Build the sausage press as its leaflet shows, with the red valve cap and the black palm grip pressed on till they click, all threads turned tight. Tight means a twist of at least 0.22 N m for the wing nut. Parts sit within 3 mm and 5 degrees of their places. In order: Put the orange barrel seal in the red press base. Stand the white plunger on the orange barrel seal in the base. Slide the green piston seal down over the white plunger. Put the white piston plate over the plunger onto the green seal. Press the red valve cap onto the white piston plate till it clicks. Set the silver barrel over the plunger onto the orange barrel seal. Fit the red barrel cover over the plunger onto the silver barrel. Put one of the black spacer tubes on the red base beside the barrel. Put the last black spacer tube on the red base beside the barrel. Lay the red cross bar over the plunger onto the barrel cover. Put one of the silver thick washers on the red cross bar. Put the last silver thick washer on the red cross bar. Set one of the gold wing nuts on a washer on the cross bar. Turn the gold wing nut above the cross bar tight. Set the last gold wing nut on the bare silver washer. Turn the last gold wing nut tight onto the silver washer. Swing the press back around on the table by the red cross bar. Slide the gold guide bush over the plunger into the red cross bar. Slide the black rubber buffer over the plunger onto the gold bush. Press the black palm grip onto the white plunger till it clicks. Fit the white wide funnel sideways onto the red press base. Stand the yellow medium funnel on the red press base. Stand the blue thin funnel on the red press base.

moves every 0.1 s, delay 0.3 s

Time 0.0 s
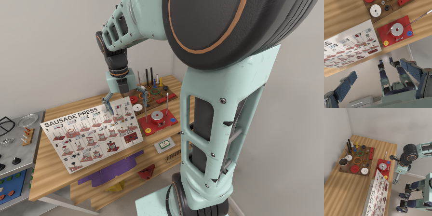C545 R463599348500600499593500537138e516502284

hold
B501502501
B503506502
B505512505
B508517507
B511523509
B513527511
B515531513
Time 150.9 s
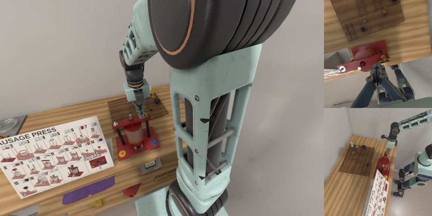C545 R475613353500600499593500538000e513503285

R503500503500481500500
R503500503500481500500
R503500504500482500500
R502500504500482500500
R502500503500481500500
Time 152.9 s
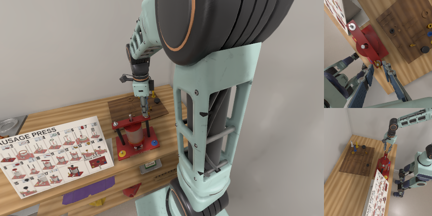C545 R479611359500600500496500600032e513503287

R501506499
R500511499
R500513500
R500511500
R500506500
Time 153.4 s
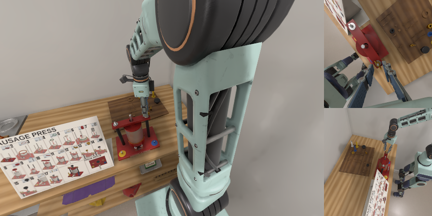C545 R480612359500600500495500600032e513503288

R500503500
R500501500
hold
R500500500500500500477
hold
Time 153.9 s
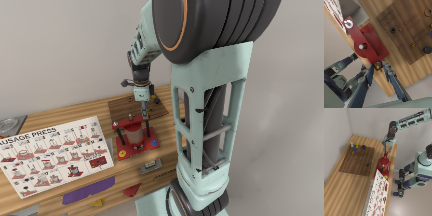C545 R480616359500600500496500600032e512504289

hold
hold
hold
hold
R500499500499502500500
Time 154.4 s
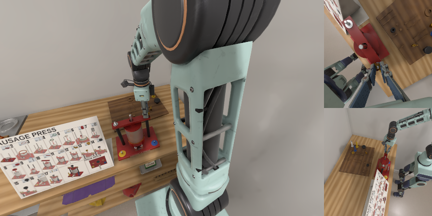C545 R480617359500600500496500600016e512504289

R500499500499509500500
R500499500500516500500
R500500500500520500500
R500500500500521500500
R500500500500520500500
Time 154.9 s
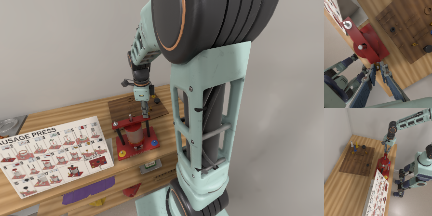C545 R480617359500600499501501600016e512504290

R500500500500519500500
R500500500500513500500
hold
hold
R500500500500501500516
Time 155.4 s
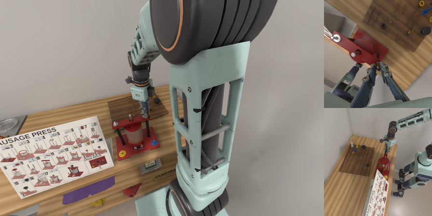C545 R480617359500600499535501594016e512504290

hold
hold
R500500500500501500500
R500498500
R499489502500501500500
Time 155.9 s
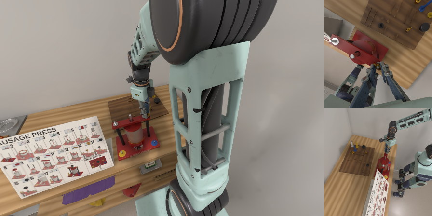C545 R480617359500600499539501592023e512504290

R498480507500503500500
R495477521500509500500
R492482534500513500500
R490495543500516500500
R491507546501517500503
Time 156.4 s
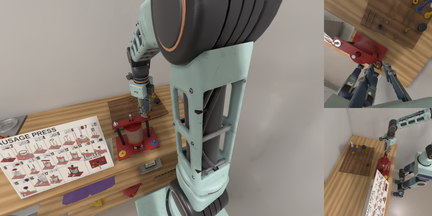C545 R479613360500600499541501591032e512504289

R493519544501517501503
R495528542501516501503
R498534539501516500500
R499537536501516500500
R500539534501516500500
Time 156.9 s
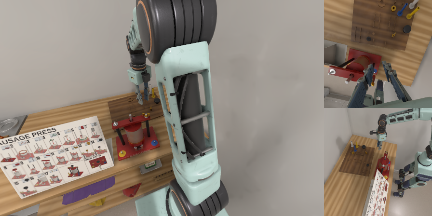C545 R475611382500600499566501575035e504511305

R501540532501515500500
R503541531501515500500
R503542531501516500500
R504542530500515500500
R506542530500514500500
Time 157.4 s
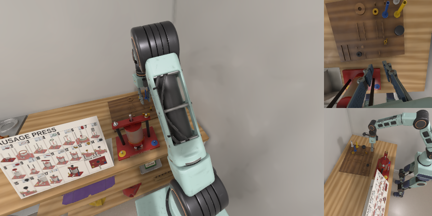C545 R474631401500600499585500553035e496526324

R507540528501513500500
R507537525501511500500
R505528518501508500500
R504520512502505500500
R502509507
